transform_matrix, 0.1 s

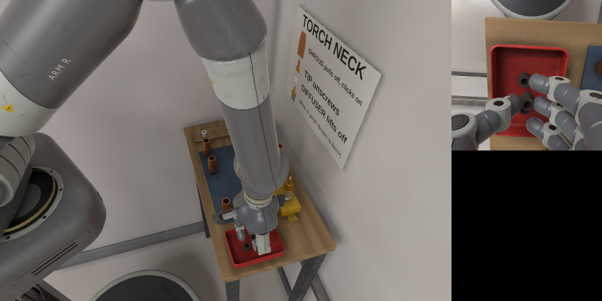R 409 -230 917, -1 0 -100, 49 87 -1, 13, tips 0 -18 176, 30 11 177, 0 18 179, -30 11 177. Base. Camera 126 -442 1611, 47 50 -73, 71 -71 -3
matrix: -0.872 0.489 -0.007 0.409 0.489 0.872 -0.003 -0.230 0.005 -0.006 -1.000 0.917; gripper: 0.013; thumb: 0.000 -0.018 0.176; index: 0.030 0.011 0.177; middle: 0.000 0.018 0.179; ring: -0.030 0.011 0.177
base: 0.000 0.000 0.000

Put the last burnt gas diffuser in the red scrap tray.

matrix: -0.868 0.496 -0.007 0.409 0.496 0.868 -0.003 -0.231 0.004 -0.006 -1.000 0.902; gripper: 0.000; thumb: 0.000 -0.015 0.173; middle: 0.000 0.010 0.177; ring: -0.030 0.012 0.177
